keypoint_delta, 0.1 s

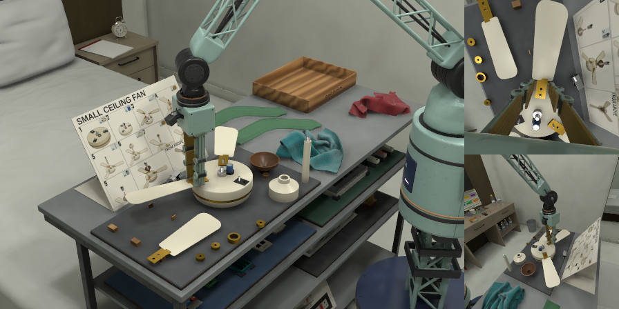R -108 974 1525, -1 100 0, -46 0 89, 42. Base. Camera 1885, 0 51 86, 100 0 0

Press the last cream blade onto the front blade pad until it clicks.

R500490498499499500500499501 B500500500
